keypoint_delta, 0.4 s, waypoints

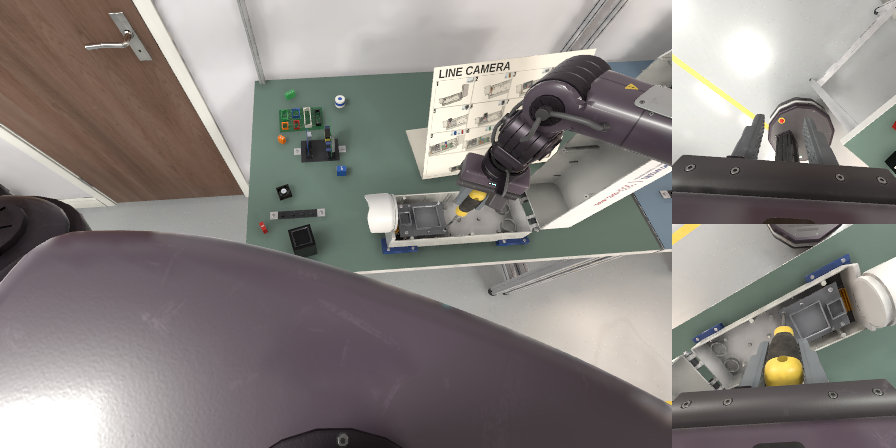R 289 552 299, 0 100 0, -95 0 31, 31. L -485 545 175, 0 100 -1, 76 0 64, 44. Base. Head 20 66. Camera 1600, 0 91 41, 100 0 0

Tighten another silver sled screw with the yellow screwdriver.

R498495501472499514530500484 L500500500 B500500500
